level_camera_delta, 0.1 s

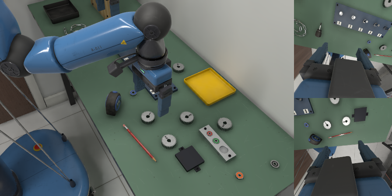R 11 514 469, 0 100 0, 57 0 -82, 94. L -139 507 874, 0 100 0, 57 0 -82, 94. Base. Camera 730, 0 74 67, 100 0 0

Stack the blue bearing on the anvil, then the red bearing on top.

R500500500500500500500 L500500500 B528482524
